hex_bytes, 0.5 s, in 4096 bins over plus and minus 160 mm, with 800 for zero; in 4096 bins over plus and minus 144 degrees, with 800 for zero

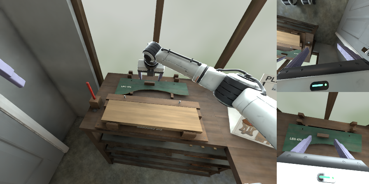R 71 445 551, 6 89 46, 99 0 -12, 100. L -401 211 224, -2 98 20, -97 3 -26, 128. Base. Head -9 46. Camera 548, 0 72 70, 100 0 0

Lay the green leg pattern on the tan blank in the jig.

802808AC9800804801379800800800800800800000800800800800800
